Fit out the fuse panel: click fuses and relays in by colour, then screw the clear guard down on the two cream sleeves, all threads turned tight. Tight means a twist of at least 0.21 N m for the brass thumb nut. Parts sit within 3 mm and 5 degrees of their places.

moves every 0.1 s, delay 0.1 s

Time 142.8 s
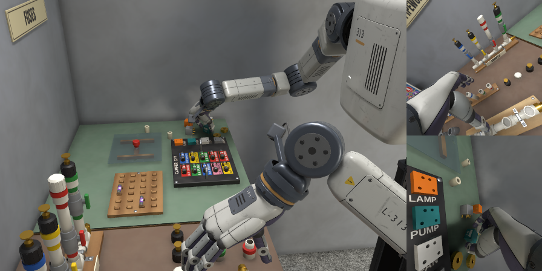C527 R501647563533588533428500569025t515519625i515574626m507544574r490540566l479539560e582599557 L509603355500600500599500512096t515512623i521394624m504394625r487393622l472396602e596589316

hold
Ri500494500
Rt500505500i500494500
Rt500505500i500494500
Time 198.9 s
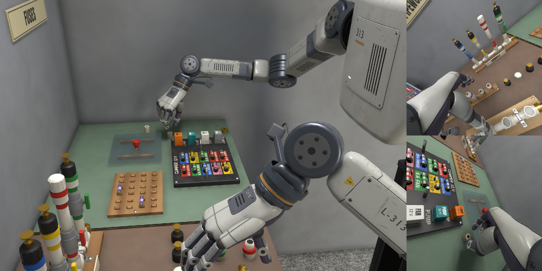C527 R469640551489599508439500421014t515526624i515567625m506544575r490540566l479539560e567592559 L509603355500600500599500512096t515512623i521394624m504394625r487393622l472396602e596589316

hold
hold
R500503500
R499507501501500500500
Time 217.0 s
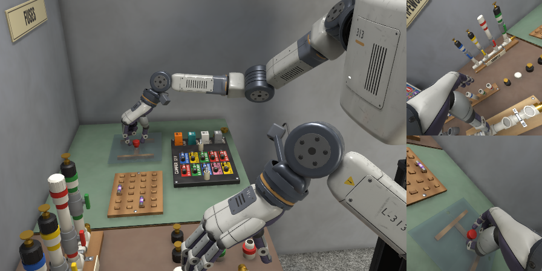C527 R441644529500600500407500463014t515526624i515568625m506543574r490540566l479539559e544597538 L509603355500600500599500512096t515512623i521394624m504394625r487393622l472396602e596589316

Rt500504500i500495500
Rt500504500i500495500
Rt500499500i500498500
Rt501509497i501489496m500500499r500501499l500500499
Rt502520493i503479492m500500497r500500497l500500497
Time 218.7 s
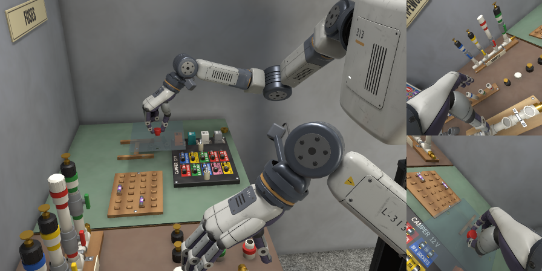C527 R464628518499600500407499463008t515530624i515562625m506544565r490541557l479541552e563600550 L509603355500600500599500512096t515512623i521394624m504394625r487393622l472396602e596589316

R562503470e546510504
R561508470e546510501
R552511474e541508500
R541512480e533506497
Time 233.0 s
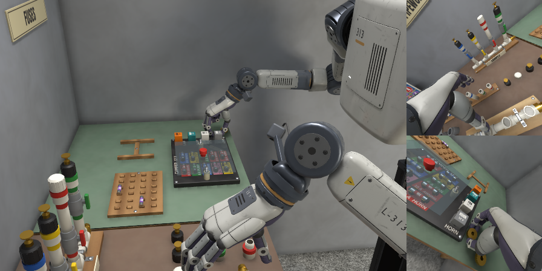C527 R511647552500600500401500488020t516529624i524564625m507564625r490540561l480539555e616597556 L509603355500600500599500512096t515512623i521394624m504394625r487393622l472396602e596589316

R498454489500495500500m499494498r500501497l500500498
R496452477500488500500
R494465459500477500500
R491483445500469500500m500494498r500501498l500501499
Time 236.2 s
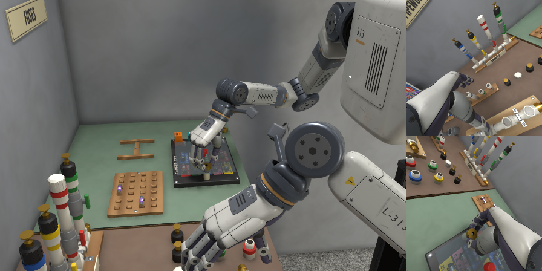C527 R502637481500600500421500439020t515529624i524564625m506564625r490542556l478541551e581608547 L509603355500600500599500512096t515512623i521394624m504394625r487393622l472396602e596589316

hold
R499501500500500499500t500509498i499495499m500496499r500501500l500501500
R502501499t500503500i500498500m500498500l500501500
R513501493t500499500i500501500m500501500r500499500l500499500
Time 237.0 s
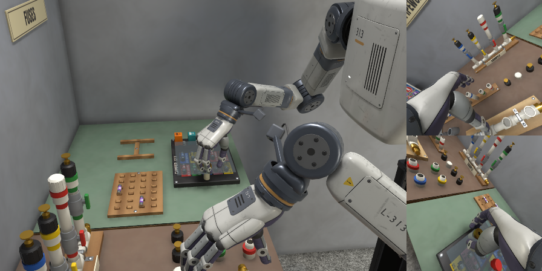C527 R506637479500600500420500440031t515526624i524567625m507577627r490541556l478541551e586609546 L509603354500600500599500512096t515512623i521394624m504394625r487393622l472396602e596589316

R468502520m499486497
R472502499i497491499m500488497
R486501476i498494499m500498500
R508499463i500499500m500503501r500499504l501498502
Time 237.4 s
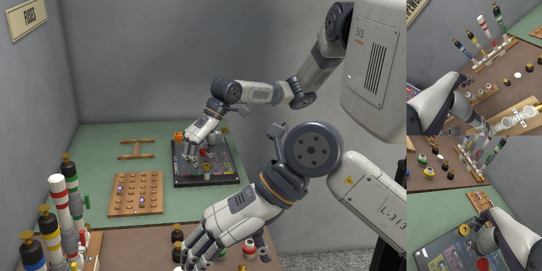C527 R496638484501600500420500440026t515525624i524568625m506565624r490541556l478541551e580607548 L509603355500600499599500512096t515512623i521394624m504394625r487393622l472396602e596589316

R524499467t500499500i500502500m500504501l501499505
R534499482t509505500l501499505
R530499502t513512500r500500502
R512500526t504504500r500500502
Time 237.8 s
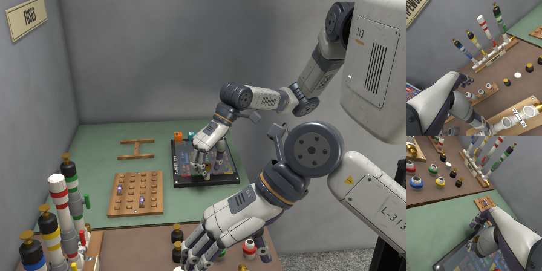C527 R505638475500600500420500440031t514523624i524569625m506569625r490540560l478539556e581611543 L509603355500600500599500512096t515512623i521394624m504394625r487393622l472396602e596589316

R493501537t500501500r500499503l501500502
R475501532t498499500r500499503
R466502521m498489498r500500502
R472502498i498492499m499491498r500500502l500500501
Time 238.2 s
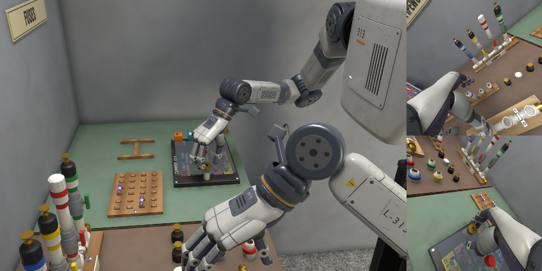C527 R502638484500600500420500440034t515525624i525576626m506572626r490540564l479539558e584606550 L509603354500600500599500512096t515512623i521394624m504394625r487393622l472396602e597589315

R486501476m500498499l500500501
R508500464i500499500m500501500r500500502l500500501
R524499467e508515483
R534499482t508505500
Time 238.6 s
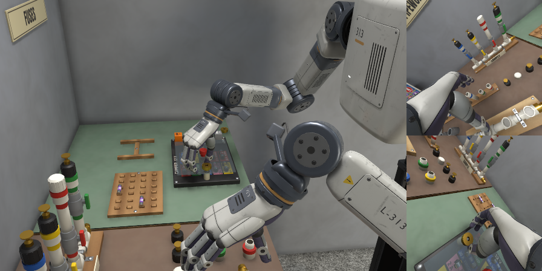C527 R498638478500600501420501441038t505516624i524569625m506569625r490540565l479539559e577609545 L509603355500600500599500512096t515512623i521394624m504394625r487393622l472396602e596589316

R530499502t512512500
R512500526t504504500
R494501536t500501500
R475501532
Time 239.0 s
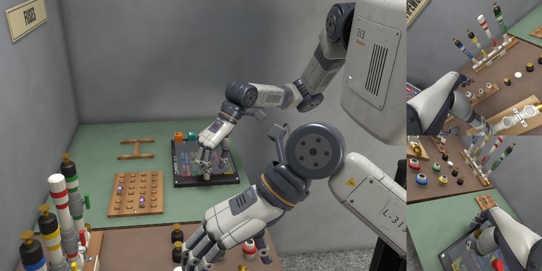C527 R507638479500600499420500440032t517525624i524569625m507575626r490540566l479539559e585609547 L510603354500600500599500512096t515512623i521394624m504394625r487393622l472396602e596589315

R466502520t499499500m498488498
R471502499t499499500m499489498
R486501476i499496499m500498499
R508500464m500501500
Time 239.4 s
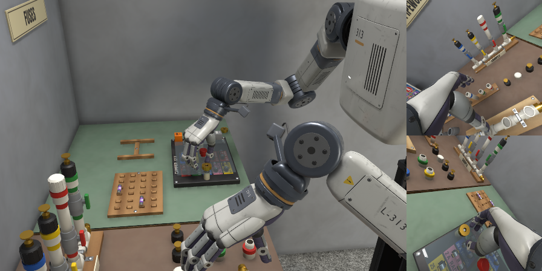C527 R497638484501600500420500440029t515524624i524569625m506568625r490540566l479539559e579606549 L509603355500600499599500512096t515512623i521394624m504394625r487393622l472396602e596589316

R524499467
R534499482t508505500i500501500
R530499502t511512500
R513500526t503505500
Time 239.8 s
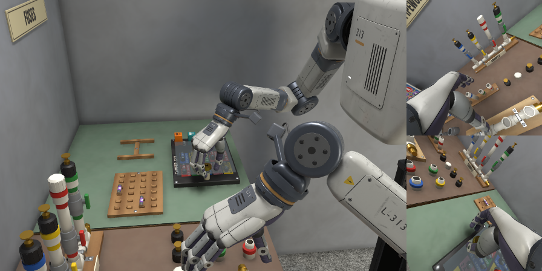C527 R505638475500600500420500440032t514522624i524569625m506569625r490540566l479539559e580610544 L509603355500600500599500512096t515512623i521394624m504394625r487393622l472396602e596589316

R493501537t500501500
R475501532
R465502521m498488498
R472501498i498492500m499490498e477507485
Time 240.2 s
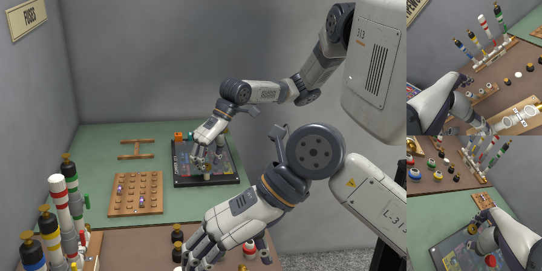C527 R502638484500600500420500440035t515524624i526576626m506573626r490540566l479539559e584605551 L509603354500600500599500512096t515512623i521394624m504394625r487393622l472396602e596589315

R486500476i499495500m500498500
R508500464i500499500m500501500
R521499468
R520499489t508505500
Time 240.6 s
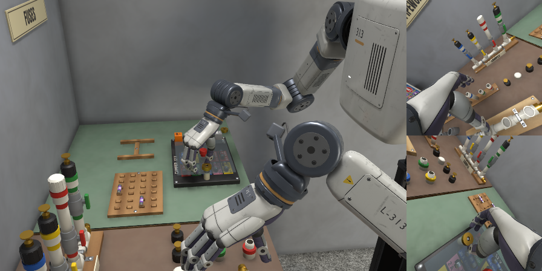C527 R498638478501600501420501441038t505516624i524569625m506569625r490540566l479539559e577609545 L509603355500600500599500512096t515512623i521394624m504394625r487393622l472396602e596589316

R507499513t511512500
R498500522t503505500
R498501513t500501500
hold
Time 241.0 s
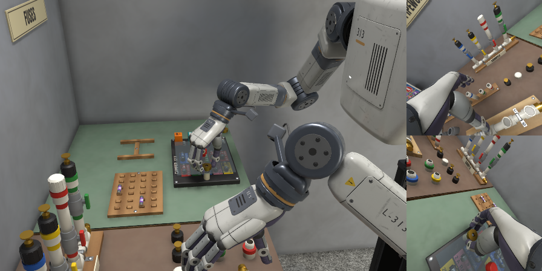C527 R501638480500600500420500440029t516525625i524569625m506569625r490540566l479539559e581608548 L509603355500600500599500512096t515512623i521394624m504394625r487393622l472396602e596589316

hold
hold
hold
R513500493
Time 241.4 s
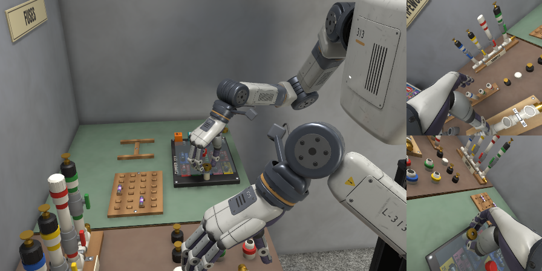C527 R501638480500600500420500440030t515524625i524569625m506569625r490540566l479539559e581607548 L509603355500600500599500512096t515512623i521394624m504394625r487393622l472396602e596589316

R524500489
R517500503
R498500523
R476500530m500494499
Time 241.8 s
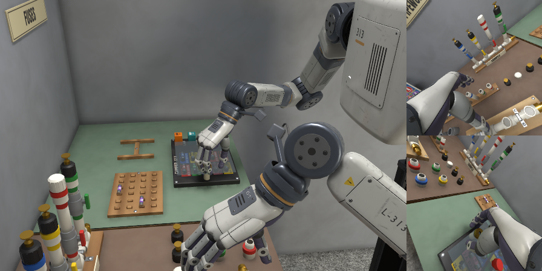C527 R507638479500600499420500440034t515524624i524569625m507577627r490540566l479539559e585608548 L509603354500600500599500512096t515512623i521394624m504394625r487393622l472396602e596589316

R466502521501500500500m498487497
R471502499m499487497
R486501476i498495499m500498499
R508499464i499499500m500502501
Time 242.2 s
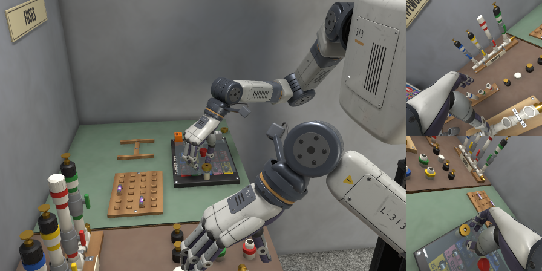C527 R497638484500600500420500440029t515524624i524570625m506566624r490540566l479539559e579605550 L509603355500600499599500512096t515512623i521394624m504394625r487393622l472396602e596589316

R524499467m500503501
R534499483t509506500
R529499503t510512499
R512500527t502504500e521487521
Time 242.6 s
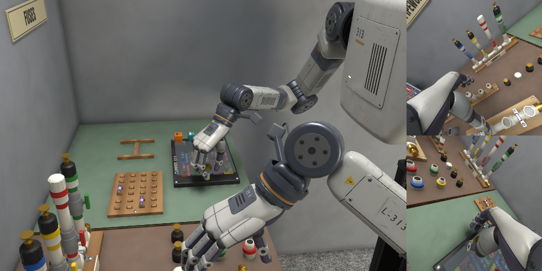C527 R505638474500600500420500440031t515523625i523569625m506569625r490540566l479539559e580609545 L509603355500600500599500512096t515512623i521394624m504394625r487393622l472396602e596589316

R493501537t500501500
R475501532t499499500
R465502521t499499500m498489498
R471502499m499489497
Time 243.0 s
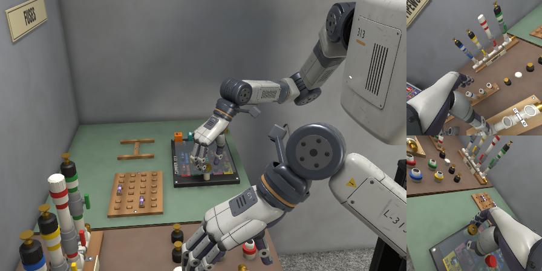C527 R502638484500600500420500439035t516525624i525576626m506573626r490540566l479539559e584605552 L509603354500600500599500512096t515512623i521394624m504394625r487393622l472396602e597589315

R486501477i499495499m500498499
R508500464i500499500
R524499467m500502501
R534499482t508506500
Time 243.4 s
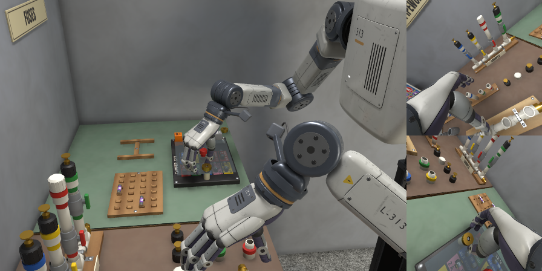C527 R498639478500600501420501440038t505516624i523569625m506569625r490540566l479539559e577608546 L509603355500600500599500512096t515512623i521394624m504394625r487393622l472396602e596589316

R529499503t510512499
R512500526t503504500
R493500537t500501500
R475501532t499499500
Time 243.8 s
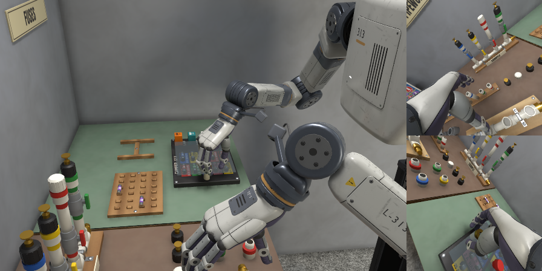C527 R507638479500600499420500440032t516525624i523569626m507575627r490540566l479539559e584607549 L510603354500600500599500512096t515512623i521394624m504394625r487393622l472396602e596589316

R466502521m498488497
R471502498m499489497
R486500476i499495499m500498499
R507500464i500499499
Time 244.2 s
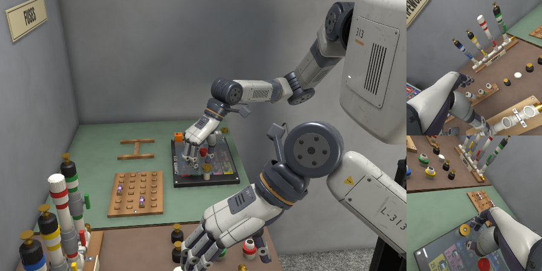C527 R497639484500600500420500440029t515525624i524570626m506568625r490540566l479539559e579604551 L509603355500600499599500512096t515512623i521394624m504394625r487393622l472396602e596589316

R524499467m500502501
R534500482i500501500
R530499503t511512500
R512500527t503504500
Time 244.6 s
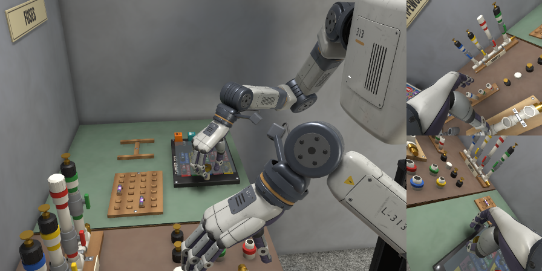C527 R505638474500600500420500440032t514523624i524569625m506570625r490540566l479539559e579609546 L509603355500600500599500512096t515512623i521394624m504394625r487393622l472396602e596589316

R493500537t500501500e509483523
R474501532
R466502520t499499500m498488497
R472502498i498492499m499489497
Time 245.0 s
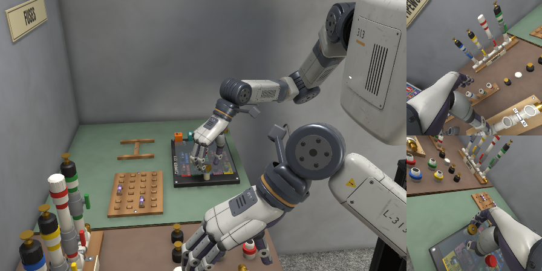C527 R502638484500600500420500440035t515525624i525576626m506573626r490540566l479539559e583604553 L509603354500600500599500512096t515512623i521394624m504394625r487393622l472396602e597589315

R487501475m500498499
R508500464i500499500
R524499467m500502501
R533499482t508506500
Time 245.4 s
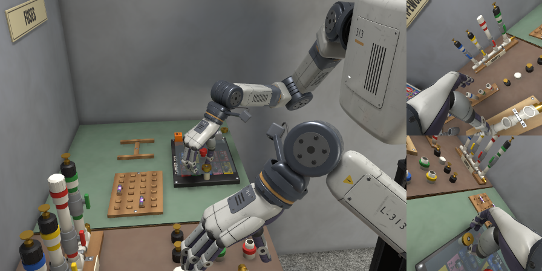C527 R498639478500600501420501440039t506515624i524569625m506569625r490540566l479539559e576607547 L509603355500600500599500512096t515512623i521394624m504394625r487393622l472396602e596589316

R529499503t510512499
R512500526t502504500
R494501537t500501500
R475501532t499499500
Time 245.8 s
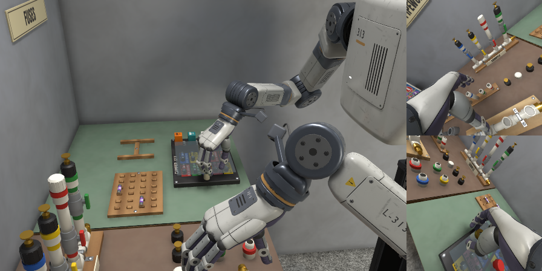C527 R507638479500600499420500440032t516525624i524569625m508575627r490540566l479539559e583606550 L510603354500600500599500512096t515512623i521394624m504394625r487393622l472396602e596589315

R465502521t499499500m498489497
R471502499m499488497
R485500476i499494499m500497499
R508500464i500499500m500501500
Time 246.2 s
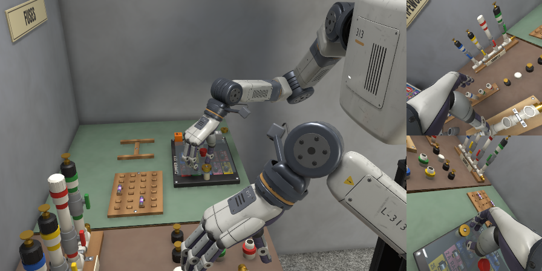C527 R497639484500600500420500440030t515524624i524570625m506568625r490540566l479539559e578604552 L509603355500600500599500512096t515512623i521394624m504394625r487393622l472396602e596589316

R522499468m500502501
R521499490t509506500
R510498511t517511500
R498499521t506506500
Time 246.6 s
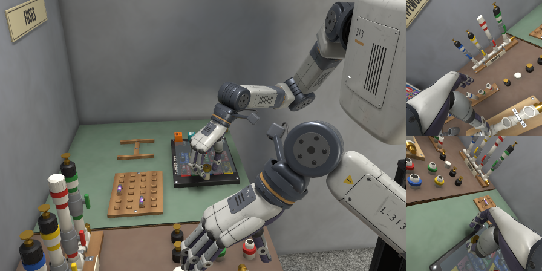C527 R502639476500600500420500440032t514522624i524569625m506569625r490540566l479539559e578608547 L509603355500600500599500512096t515512623i521394624m504394625r487393622l472396602e596589316

Rt500501500
R499501503
Rt498499500
Rt499499500
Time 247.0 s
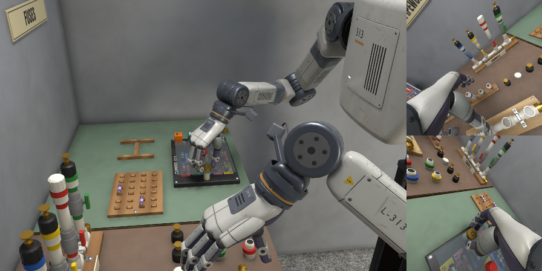C527 R501639481500600500420500440029t516525624i524569625m506569625r490540566l479539559e579605551 L509603355500600500599500512096t515512623i521394624m504394625r487393622l472396602e596589316

hold
Rt500504500i500495500m500495500
hold
Rt500505500i500495500m500495500
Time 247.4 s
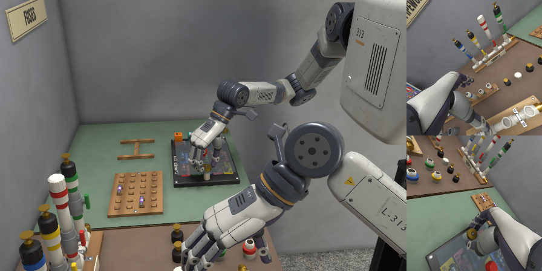C527 R501639480500600500420500440026t515526624i524567625m506567626r490540566l479539559e580605551 L509603355500600500599500512096t515512623i521394624m504394625r487393622l472396602e596589316

R500500500500501500500t499500500i500499500m500499500
R500500500500502500500t501512497i499494498m500494497r500501499l500500499
R501500500500507500500t502524492i498488496m500488495r500500497l501500497
R501500500500513500500t504533486i497484494m499484492
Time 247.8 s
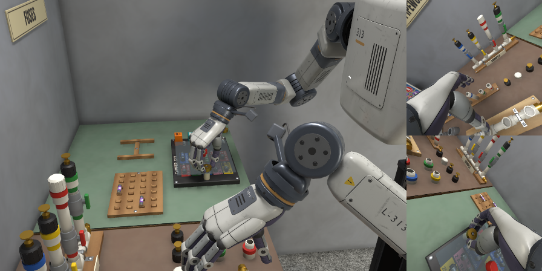C527 R501639480500600500419500441022t515528624i524565625m506565625r490540565l478539559e580605550 L509603355500600500599500512096t515512623i521394624m504394625r487393622l472396602e596589316

R500500500500518500500r500500497
R500499500500519500500i498484494m499483493r500500497l501500498
R500499500500520501500l500500498
R499499500500520500500r500500497l500500498
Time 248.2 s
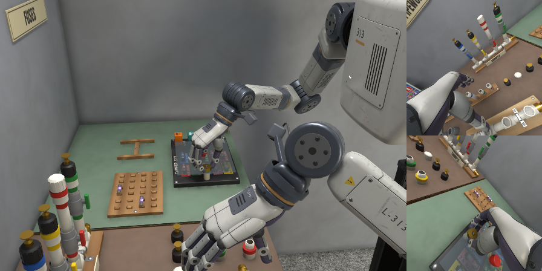C527 R502639480500600500408500461019t513531623i524564625m506565625r490540562l479539555e583609546 L509603355500600500599500512096t515512623i521394624m504394625r487393622l472396602e596589316

R499499500500520500500r500500497l500500498
R499499501501519500500
R499499501501519500500t510530487i496486495m499483492r500501498l500501498
R499499501500518500500
